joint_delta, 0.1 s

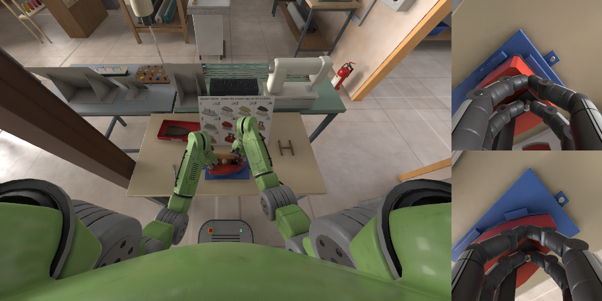R joints -15 -8 52 57 138 131 -81, 471 -72 89, -9 7 -99, -65 -76 0, 0, tips 18 -5 145, 18 5 145, -18 11 146, -18 -9 146. L joints -16 -10 27 94 135 132 18, 441 84 89, 8 -7 -99, 64 77 0, 0, tips 18 6 145, 18 -4 146, -18 -10 146, -18 11 146. Torso joints 847. Base. Head 0 60. Camera 100 0 827, 50 0 -87, 0 -100 0

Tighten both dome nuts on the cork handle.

R512471466589514497783500t500501500i500498499m500494498r500507498 L527508539441515519178500t500499499i500503498m500507498r500495498 B500500500 E500499
